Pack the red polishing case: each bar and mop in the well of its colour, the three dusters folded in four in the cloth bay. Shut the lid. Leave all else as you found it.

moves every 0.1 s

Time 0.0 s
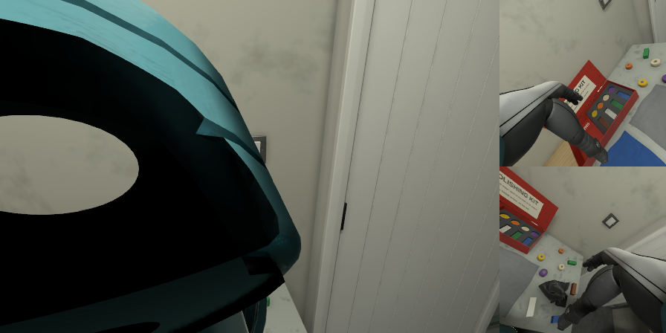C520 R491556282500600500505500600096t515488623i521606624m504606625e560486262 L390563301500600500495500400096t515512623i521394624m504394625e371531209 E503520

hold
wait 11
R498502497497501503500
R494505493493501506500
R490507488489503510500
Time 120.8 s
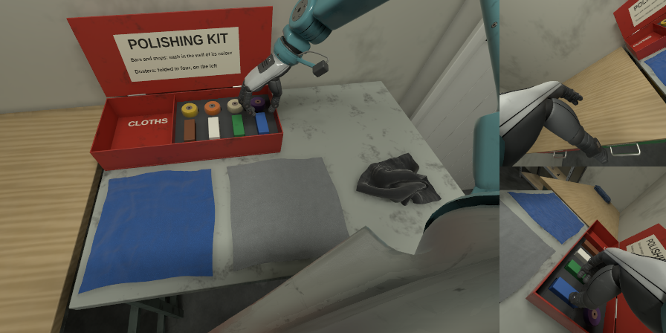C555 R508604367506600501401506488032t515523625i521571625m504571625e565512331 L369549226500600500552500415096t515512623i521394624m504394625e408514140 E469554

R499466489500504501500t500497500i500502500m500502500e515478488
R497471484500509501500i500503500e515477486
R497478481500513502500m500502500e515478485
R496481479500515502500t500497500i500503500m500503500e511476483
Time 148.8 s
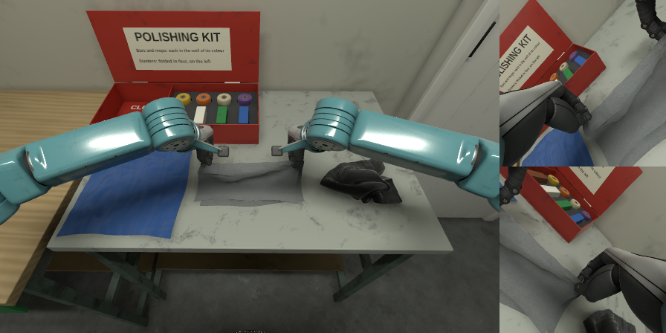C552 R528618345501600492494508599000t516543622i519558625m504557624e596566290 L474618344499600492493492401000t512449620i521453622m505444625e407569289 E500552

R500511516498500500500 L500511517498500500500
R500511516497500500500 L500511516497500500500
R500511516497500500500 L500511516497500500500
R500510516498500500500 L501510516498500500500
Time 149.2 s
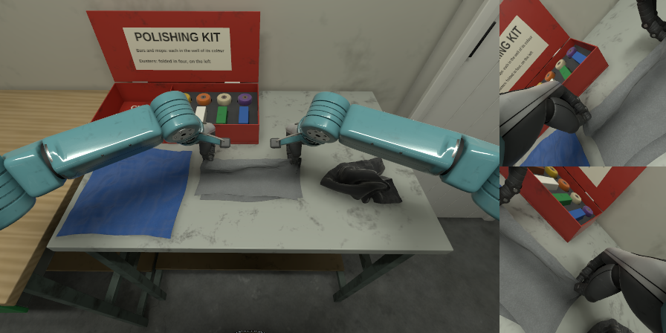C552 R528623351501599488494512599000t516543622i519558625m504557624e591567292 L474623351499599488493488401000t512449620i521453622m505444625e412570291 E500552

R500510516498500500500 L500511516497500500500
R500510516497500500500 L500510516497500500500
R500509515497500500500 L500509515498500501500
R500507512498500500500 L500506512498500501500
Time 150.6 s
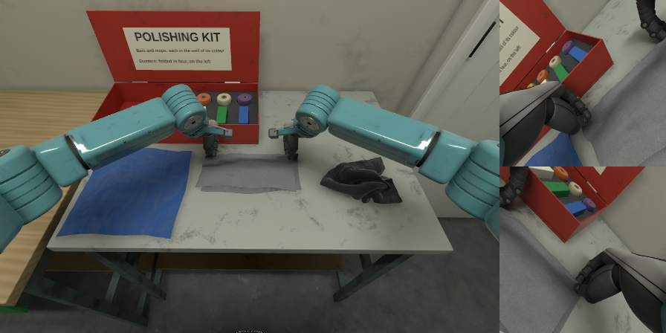C552 R529628359501599483493517598006t516539622i521559624m504561624e584568295 L474628359498599483493483402000t512455620i522446623m504440624e419570294 E500552

Rt498481503i501512502m499511501 Lt503526505i500483503m500489501
Rt500489502i500507501m500505501 Lt501513502m500494500
Rt500496500i500502500m500501500 Lm500498500
Li500499500
Rt500501500i500499500
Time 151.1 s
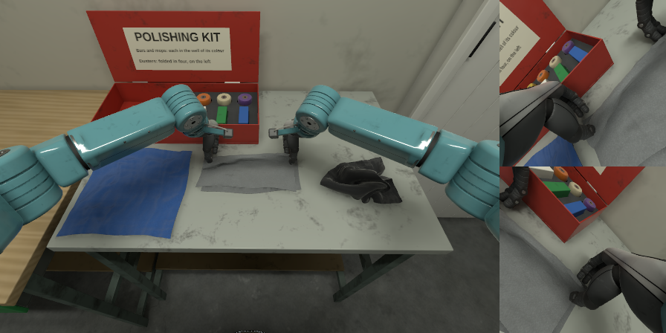C552 R529628359501599483493517598027t515526624i521568626m504568625e584568295 L474628359498599483493483402027t515474624i521433625m504432625e419570294 E500552

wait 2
R500498500501500500500 L500498500501500499500
R500495500502500500500 L500495500502500499500
R500490500504500500500 L500490500504500500500
R499486499506500500500 L499486499506500500500
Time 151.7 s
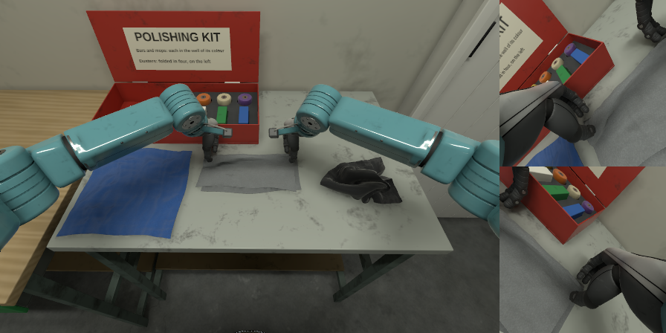C552 R528626359501599486493514599027t515526624i521568626m504568625e585568294 L474626359499599486493486401027t515475624i521433625m504432625e418570293 E500552

R500484499506500500500e510493499 L499484499507500499500
R500483498506500501500 L500484498506500499500
R500483498505500501500 L500483498504500500500
R500483498504500500500 L500483498503500500500
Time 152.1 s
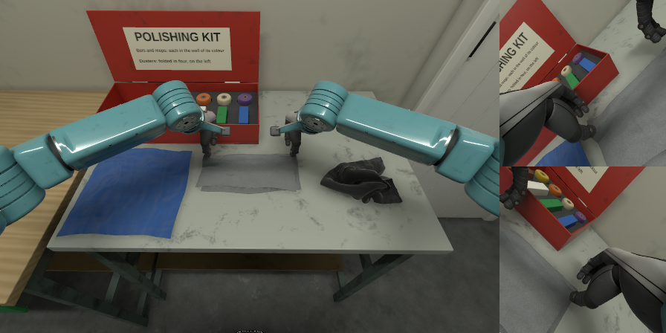C552 R528619359500600494493506600027t515526624i521568626m504568625e590565294 L474619359500600494492494400027t515475624i521433625m504432625e414569292 E500552

R500483498503500500500 L500483498503500500500e494492501
R500483497502500500500 L499484497503500500500e494491501
R500484497502500500500 L500484497
R500485497 L500485497501500500500
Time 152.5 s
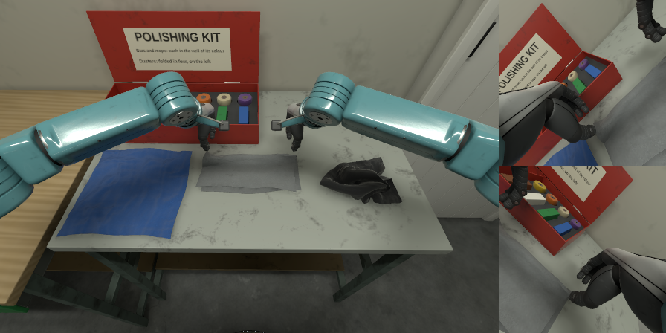C552 R528612358500600498493502600027t515526624i521568626m504568625e592563294 L474612358500600498492498400027t515475624i521433625m504432625e412566293 E500552

R500489498501500500500 L500489499501500499500
R500493499501500500500 L500493499501500500500
L500496500
R500499500 L500498500
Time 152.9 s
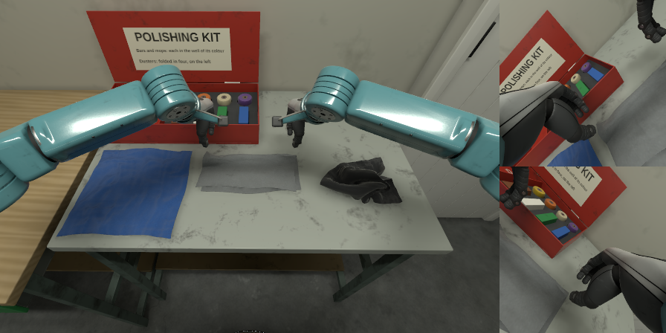C552 R528609358500600500493500600027t515526624i521568626m504568625e592562294 L474609358500600500492500400027t515475624i521433625m504432625e411565293 E500552

hold
hold
R501500500 L502500499500502500500i500499500
R503499499500499500500 L504500498500505500500t500501500i500498500m500499500
R505498498 L508500497500509500500
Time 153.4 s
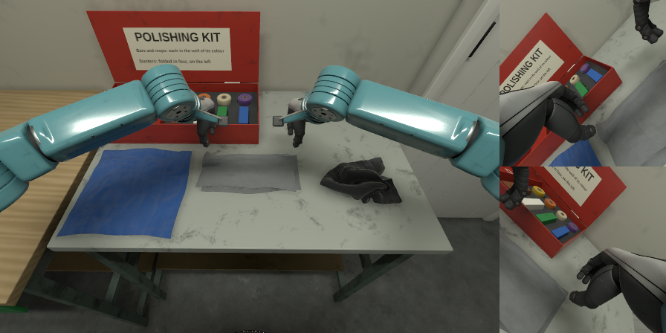C552 R529609358500600500493500600027t515526624i521568626m504568625e593562294 L475609357500600500489500401028t515475624i522432625m504432625e411565293 E500552

R507498497500499500500 L511499496500513500500t500502500i500498500m500498500
R507498497500498500500 L513499496500516499500
R508498497500498500500 L513499496501516499500t500502500i500498500m500498500
R508497497500498500500 L513499496500516500500
